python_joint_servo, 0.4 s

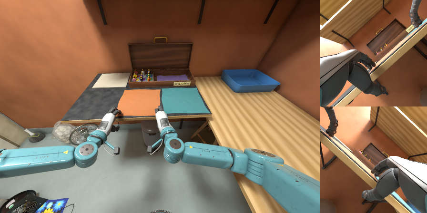R joints 53 23 -79 110 -35 -73 83, 560 -15 -8, 70 10 -71, 70 11 71, 59, tips 15 10 124, 22 83 126, 4 84 126. L joints 77 56 -107 120 -36 -65 113, 563 200 -12, 70 -9 -71, -70 9 -71, 65, tips 15 -6 124, 21 -85 125, 4 -86 125. Torso joints 228. Base. Head -3 43. Camera 184 -4 427, 73 -4 -68, -5 -100 0
right.servo_j([0.929, 0.403, -1.383, 1.917, -0.605, -1.273, 1.441])
right.gripper.move(0.059)
right.move_thumb(0.015, 0.010, 0.124)
right.move_index(0.022, 0.083, 0.126)
right.move_middle(0.004, 0.084, 0.126)
left.servo_j([1.338, 0.973, -1.870, 2.096, -0.620, -1.136, 1.964])
left.gripper.move(0.065)
left.move_thumb(0.015, -0.006, 0.124)
left.move_index(0.021, -0.085, 0.125)
left.move_middle(0.004, -0.086, 0.125)
torso.move(0.228)
base.move(0.000, 0.000, 0.000)
head.move(-0.051, 0.750)

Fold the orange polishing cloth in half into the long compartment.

right.servo_j([0.930, 0.399, -1.377, 1.878, -0.608, -1.242, 1.458])
right.move_thumb(0.015, 0.009, 0.124)
right.move_index(0.021, 0.084, 0.126)
left.servo_j([1.330, 0.954, -1.861, 2.047, -0.625, -1.111, 1.981])
left.gripper.move(0.071)
left.move_thumb(0.015, -0.003, 0.124)
left.move_index(0.022, -0.089, 0.125)
left.move_middle(0.004, -0.089, 0.126)
head.move(-0.051, 0.747)
